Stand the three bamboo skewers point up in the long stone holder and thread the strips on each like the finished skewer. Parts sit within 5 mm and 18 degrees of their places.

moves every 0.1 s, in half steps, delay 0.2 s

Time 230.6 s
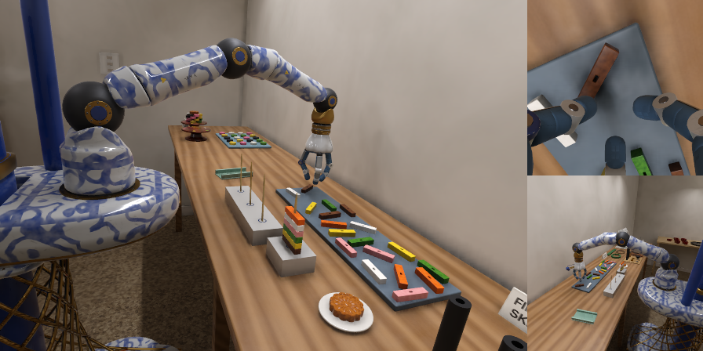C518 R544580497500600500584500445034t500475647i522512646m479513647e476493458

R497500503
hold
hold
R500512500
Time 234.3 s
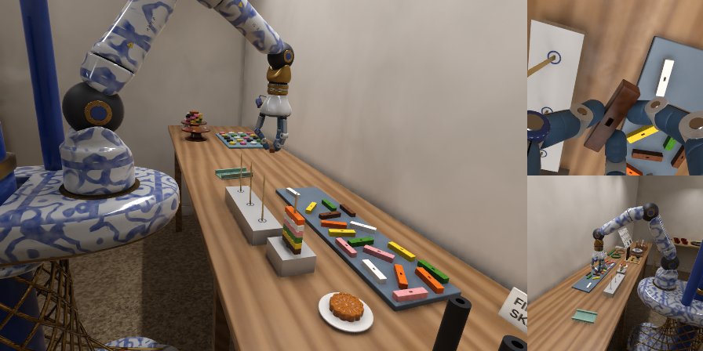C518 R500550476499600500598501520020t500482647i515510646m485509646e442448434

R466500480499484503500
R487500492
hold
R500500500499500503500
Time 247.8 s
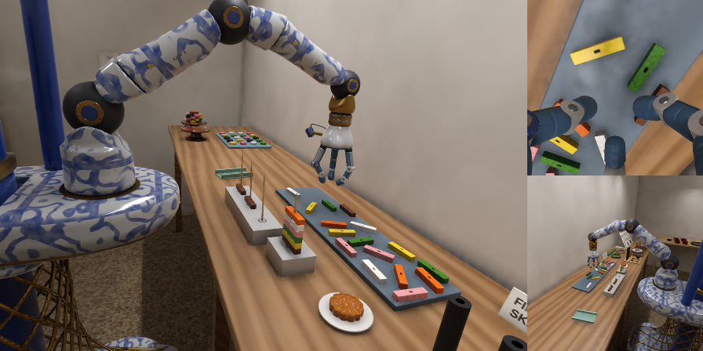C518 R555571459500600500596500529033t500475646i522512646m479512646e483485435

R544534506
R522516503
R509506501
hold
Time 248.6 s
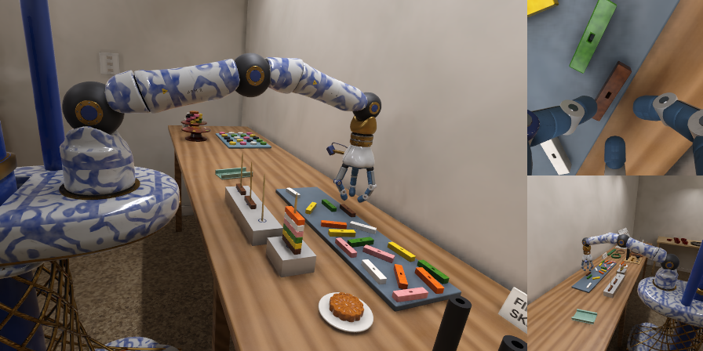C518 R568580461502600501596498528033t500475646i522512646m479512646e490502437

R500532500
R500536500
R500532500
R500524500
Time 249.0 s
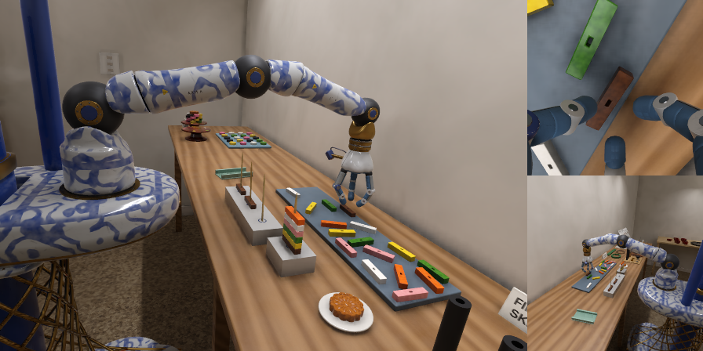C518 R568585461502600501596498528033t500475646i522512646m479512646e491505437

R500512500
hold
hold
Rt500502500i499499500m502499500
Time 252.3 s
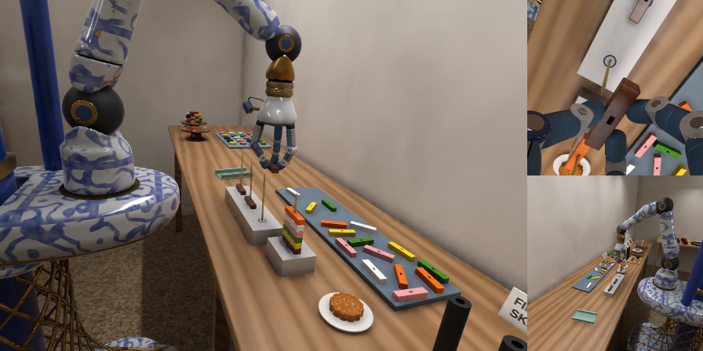C518 R507549424500600500594500533020t500482647i516509646m485509646e437444416

R513498494498500507500
R511498494
hold
hold
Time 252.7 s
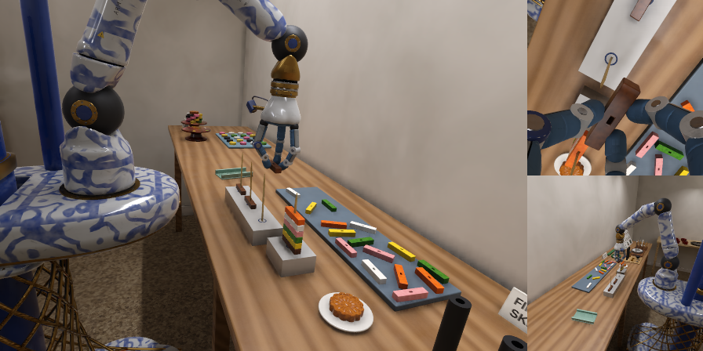C518 R509549423497600499594503533020t500482647i516509646m485509646e440445416

hold
R491502503
R480502504t500505498i500498500m501496499
R477502506
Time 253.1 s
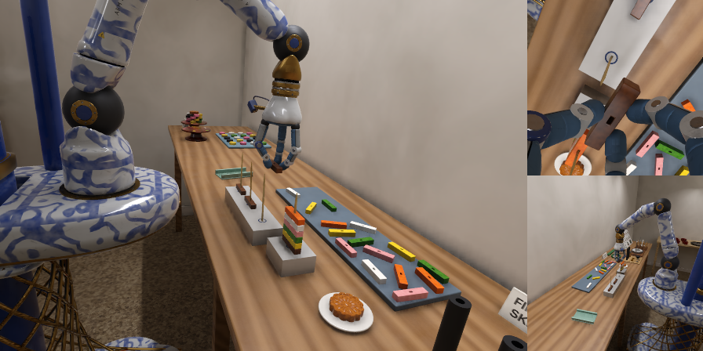C518 R508549423497600499594503533020t500482647i516509646m485509646e440445416

R478502505t500504498i497499499m503498498
R486508502
R496510501
R500512500
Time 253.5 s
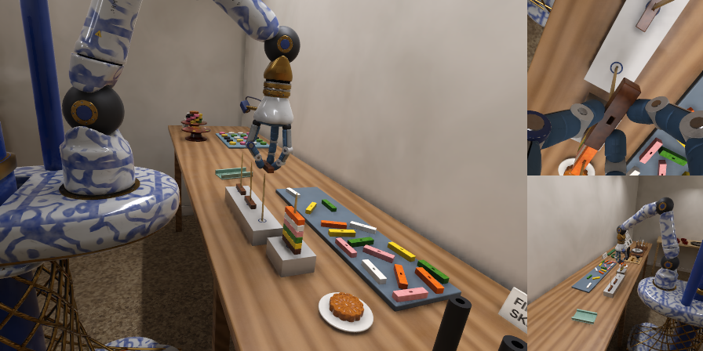C518 R504550424497600499594503533020t500482647i516510646m486509646e437444416

R500514500i498497499
R500522500
R502532499
R504550501
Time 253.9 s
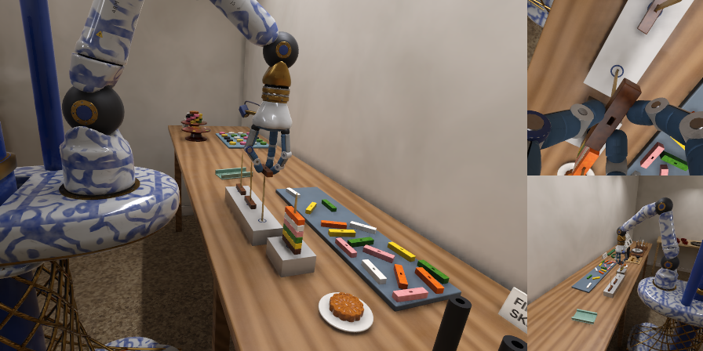C518 R504554424497600499594503533019t500482647i515510646m486510646e439445417

R503568501
R503580501
R504578501
R502562499
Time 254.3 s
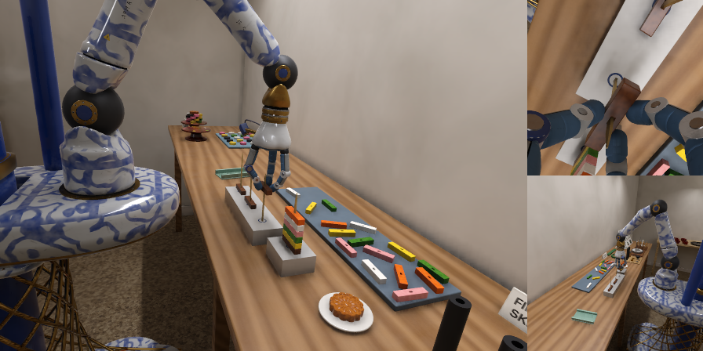C518 R505570424497600499594504533019t500482647i515510646m486510646e448448418

R502542499
R500520500
R500506500
hold
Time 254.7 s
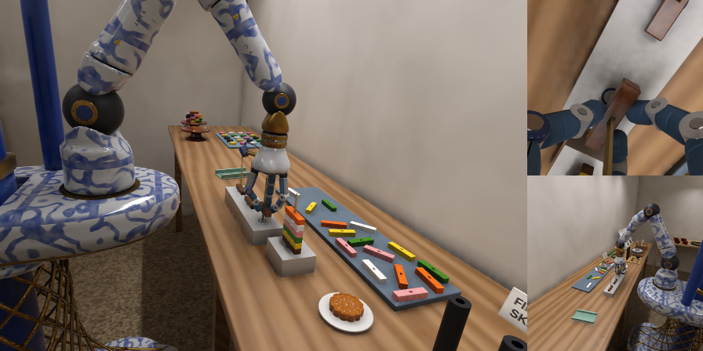C518 R505577424497600499594503533019t500482647i515510646m486510646e455452419

hold
R500500500t500502499i499499499m501498499
R500502500t500501500i499500500m501500500
Rt500499500i501501500m499501500
R500502500t500498500i502501500m498501500
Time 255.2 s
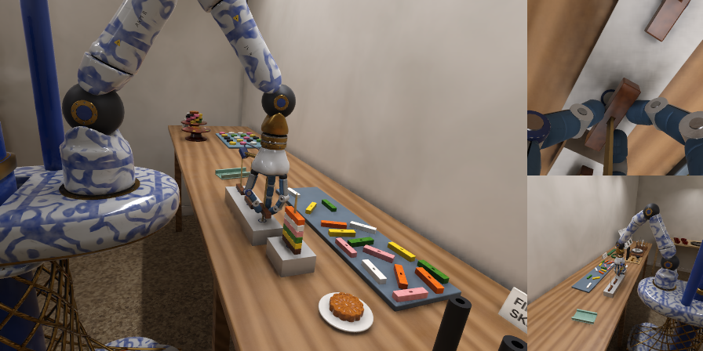C518 R505578424497600499594503533019t500482647i515510646m486510646e455452419

R500498500t500498500i503501500m497501500
R500490500t500497500i503501500m497501500
R500476500t500495500i504502501m495502501
R500460500500496500500
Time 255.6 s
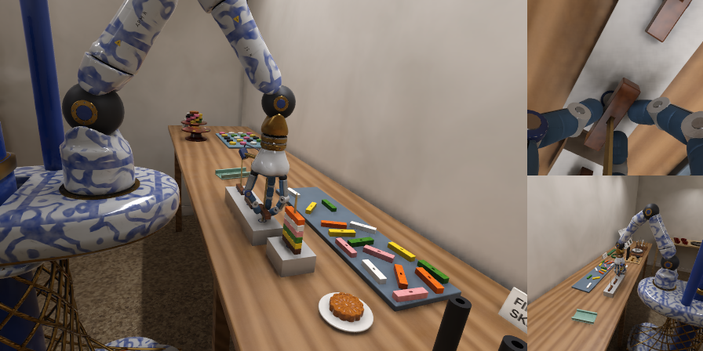C518 R505578424497600499594503533024t500480647i517511646m484511646e455452419

R500432500500484500500m496501501
R500408500500470500500i502500500
R500392500500460500500
R506390500500452500500m499500500
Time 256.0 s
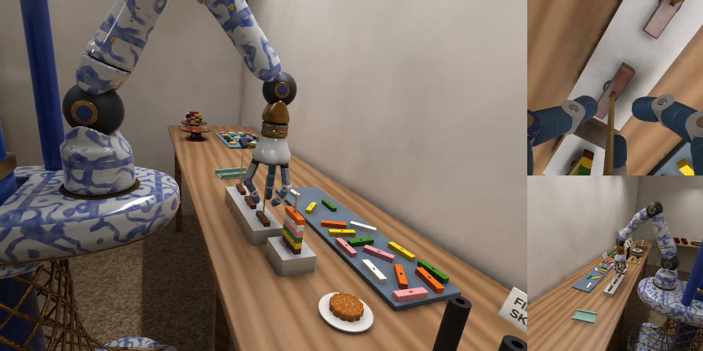C518 R505566424497600499591503541032t500475647i520513647m480512647e445447417

R538414500500446500500
R574452501501442502500
R596506504501442502500
R598546503502446499500
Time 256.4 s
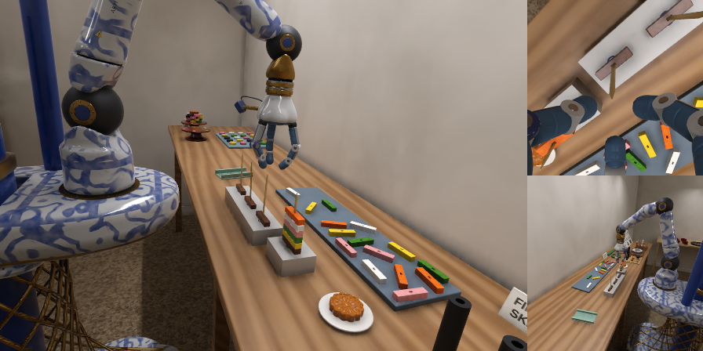C518 R511546424499600498571502571034t500475647i522512646m479512647e442446416

R594572503502450499500
R589584502501450497500
R587588503501450497500
R583584504501452497500
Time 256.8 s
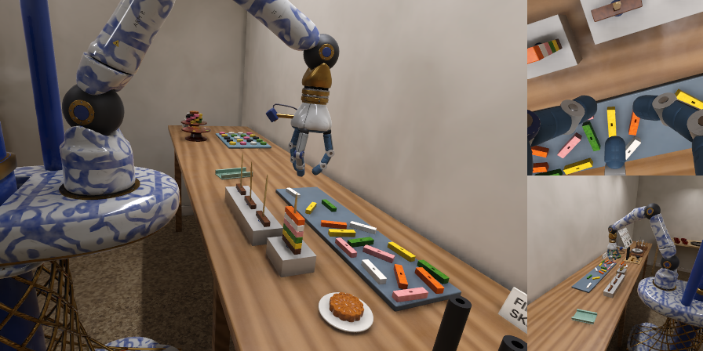C518 R533558425498600499533502594034t500475647i522512646m478512647e463457415

R579580503503454497500
R570572502503460497500
R552556500501470497500
R534538501499480498500
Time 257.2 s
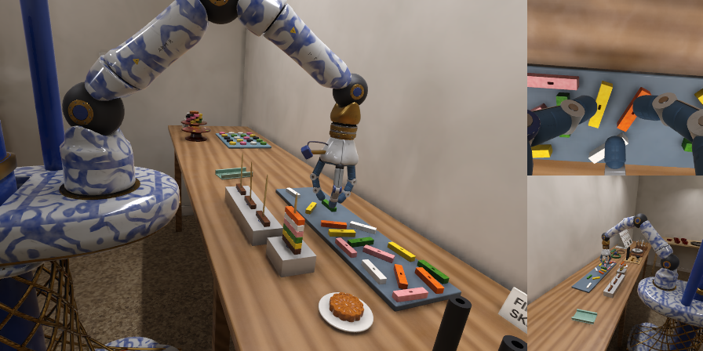C518 R550575426499600500500500600034t500475647i522512646m478512647e479474413

R515518501
hold
R500500500501500497500
hold
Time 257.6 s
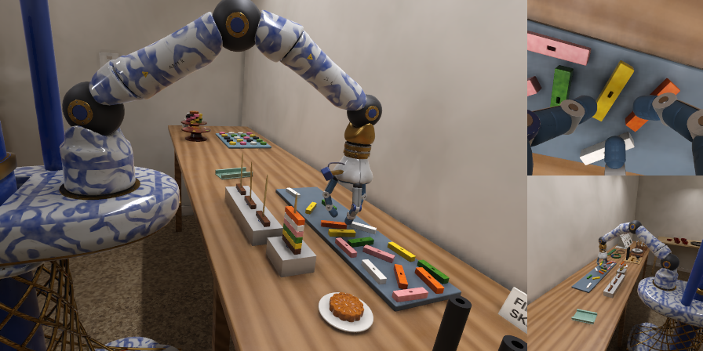C518 R555580426499600500491500600034t500475647i522512646m478512647e483480413

hold
R502514499
R502526499
R502534499
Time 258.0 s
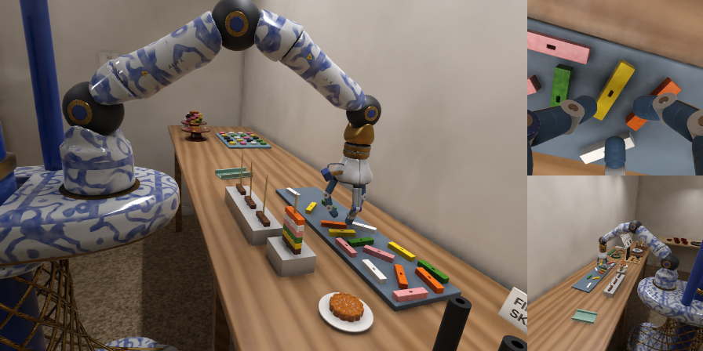C518 R555580426500600500491500600034t500475647i522512646m478512647e484480413

R502534499
R500530500
R500524500
R500514500
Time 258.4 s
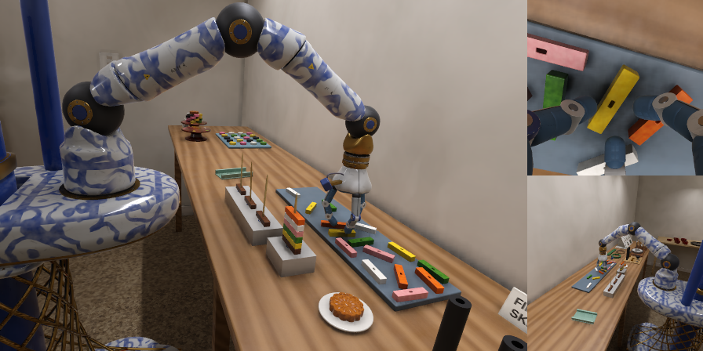C518 R555588426500600500491500600034t500475647i522512646m478512647e486484413

R500504500
hold
hold
Rt500505500i496498500m504498500
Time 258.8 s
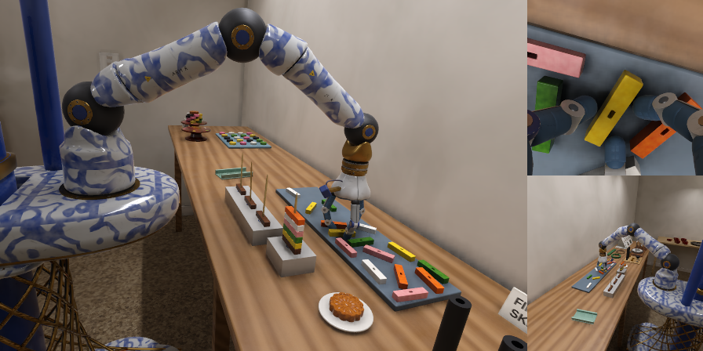C518 R555590426500600500491500600033t500475647i522512646m479512647e486484413

hold
Rt500506500i496498500m504497500
Rt500504500i496498500m504497500
Rt500503499i497498499m503498499
Rt500503498i496498498m504498498
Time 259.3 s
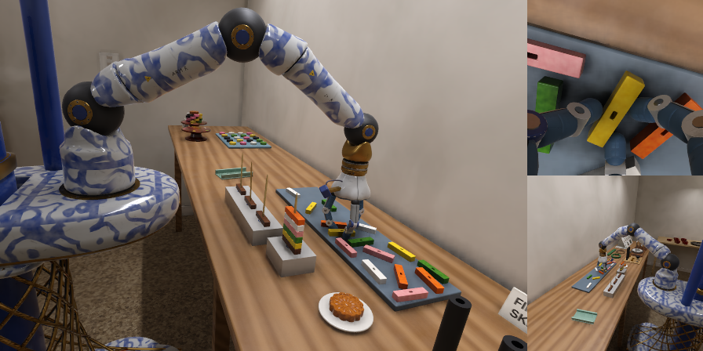C518 R555590426500600500492500600024t500481647i518510647m483510647e486484413

R500492500t500505498i496497498m504497498
R500472500
R487450500500510500500
R468432498498528501500
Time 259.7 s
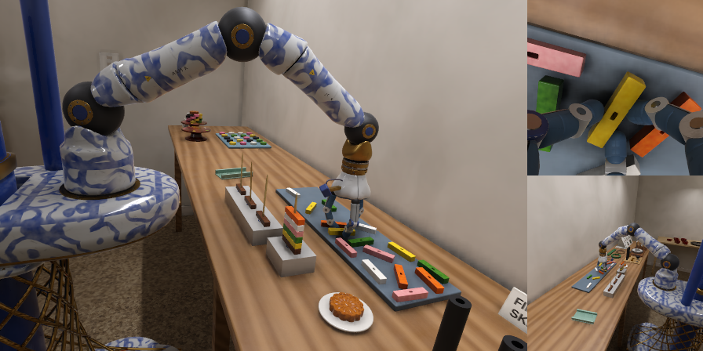C518 R555587426500600500491500600020t500482646i515509646m485509646e485483413

R446418495498548501500
R433414495498562501500
R424414493499570503500
R420414495499572503500
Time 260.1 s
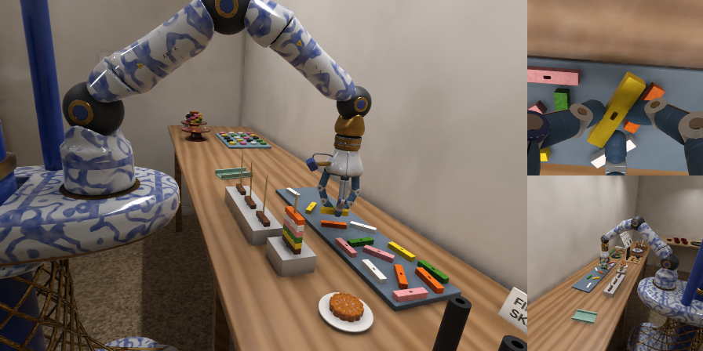C518 R545571425501600499523501597019t500482646i515509646m485509646e474468415

R416418494499574503500
R408428495499576503500
R403446494499576503500
R407468493499568504500
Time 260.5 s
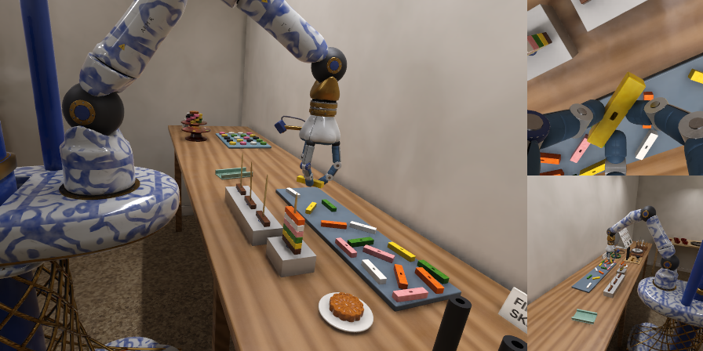C518 R527554424500600499571501570019t500482646i515509646m485509646e455452417

R422484494499554504500
R444494495499538503500
R466498499501522502500
R487500498
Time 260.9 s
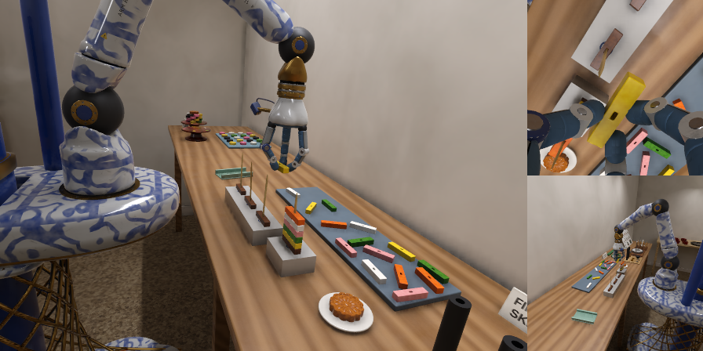C518 R510549422498600499593502537019t500482646i515509646m485509646e441445417

hold
hold
hold
R492502503499500503500
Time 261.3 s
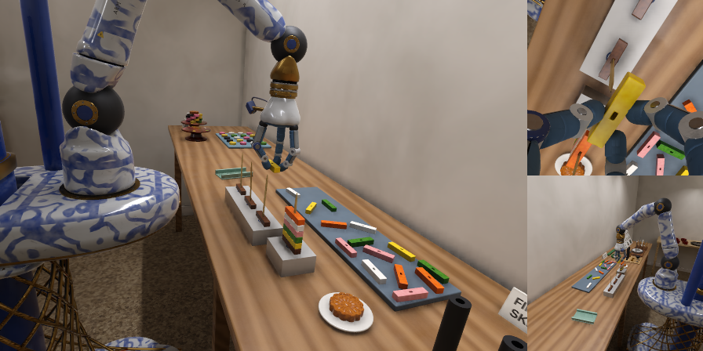C518 R508549422498600500594502533019t500482646i515509646m485509646e440445417

R487506504
R489510504
R496512501
R500512500
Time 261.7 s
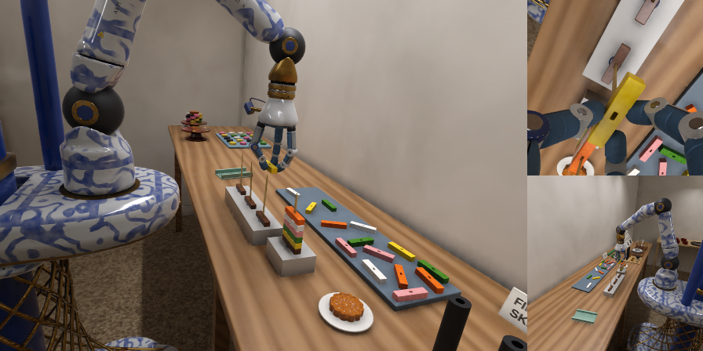C518 R506551423497600499594504533019t500482646i515509646m485509646e439445417

R500514500
R500520500
R500530500
R497548499
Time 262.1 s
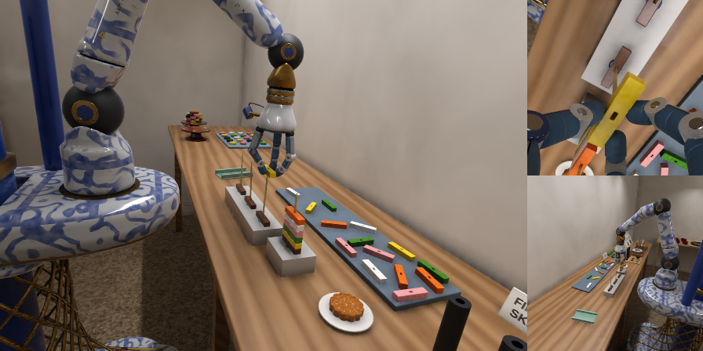C518 R506555423496600499594504533019t500482646i515509646m485509646e441446417

R497568499
R497578499
R497576499
R497560499
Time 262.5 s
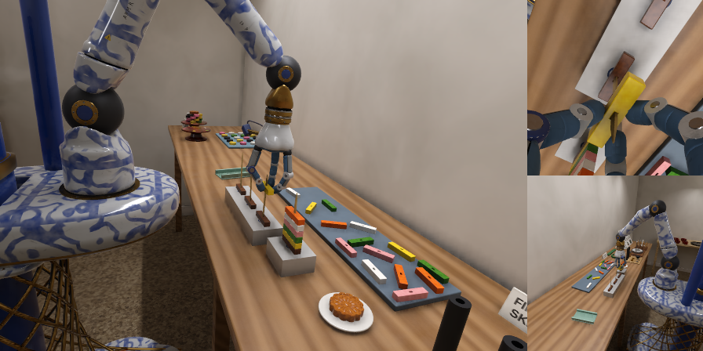C518 R506568423496600499594504533019t500482646i515509646m485509646e449449418

R500542500
R500520500
hold
hold
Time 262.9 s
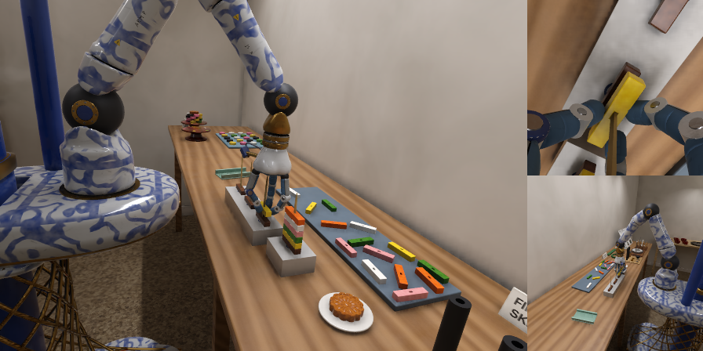C518 R506578423496600499594504533019t500482646i515509646m485509646e455452419

hold
R500502500t500503499i498499499m502498499
Rt500501500i499499500m501499500
R500502500t500499500i501500500m499500500
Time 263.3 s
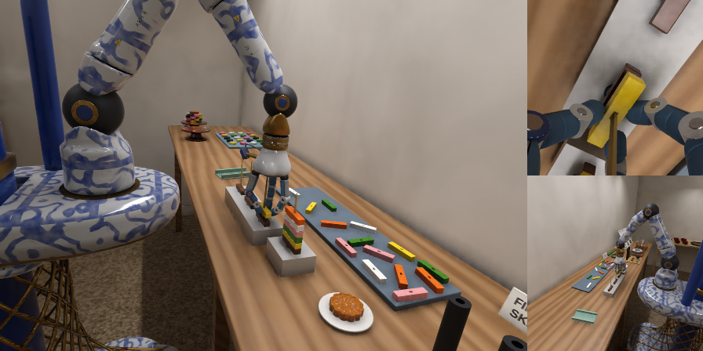C518 R506578423497600499594504533019t500482646i515509646m485509646e455452419

Rt500499500i502500500m499501500
R500496500t500498500i502501500m498501500
R500490500t500498500i503501500m497501500
R500476500t500496500i504502500m496502500
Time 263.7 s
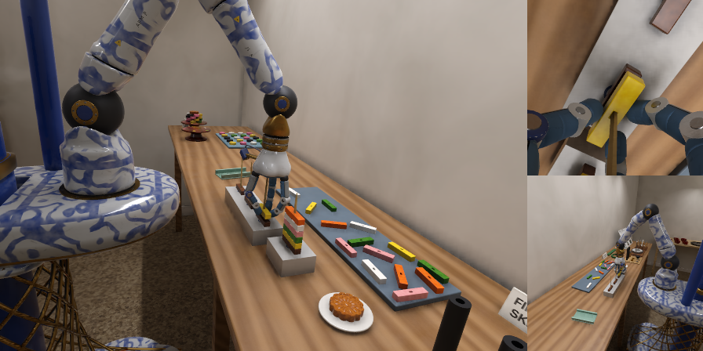C518 R506578423497600499594504533022t500480647i516510646m484510646e455452419

R500460500500502500500
R500432500500510500500t500497499m497502500
R500406500500518500500t500498500i502501501
R500390500500524500500t500499500
